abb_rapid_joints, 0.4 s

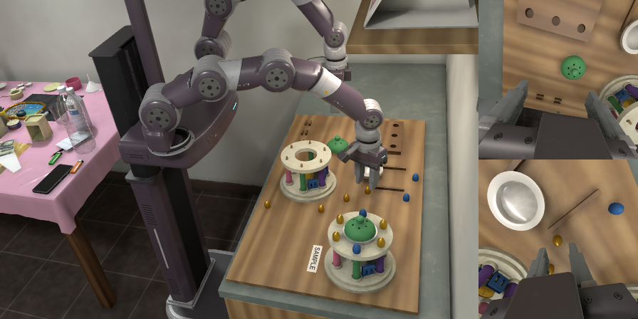R joints -16 65 13 54 0 49 -45, 570 -41 60, -1 -1 -100, 88 -48 -1, 34. L joints 4 21 29 95 0 36 0, 447 219 170, 0 0 -100, 6 -100 0, 94. Torso joints 806. Base. Camera 673 -1109 944, -34 74 -58, 94 31 -14
T_ROB_R: MoveAbsJ [-16.3,64.5,12.5,54.5,-0.2,49.0,-45.1], vmax, fine, tool0;
T_ROB_R: g_MoveTo 34.5;
T_ROB_L: MoveAbsJ [4.3,20.6,28.9,94.6,-0.2,35.7,-0.4], vmax, fine, tool0;
T_ROB_L: g_MoveTo 94.0;
Set_torso [805.6];
Set_base [0.0,0.0,0.0];

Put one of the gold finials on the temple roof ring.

T_ROB_R: MoveAbsJ [-16.3,69.1,12.4,51.5,-0.2,47.5,-45.1], vmax, fine, tool0;
Set_base [0.0,0.1,0.0];
